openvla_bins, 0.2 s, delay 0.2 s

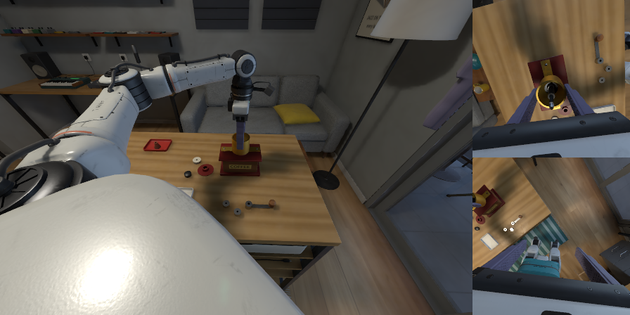R 247 -8 116, 0 74 67, 68 49 -54, 128. L 18 -68 612, 0 74 67, -10 66 -74, 69. Base. Head 47 42. Camera 506, 0 -74 -67

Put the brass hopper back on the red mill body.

128 128 128 128 128 128 255 128 131 130 128 128 128 118 128 128 128 128 128
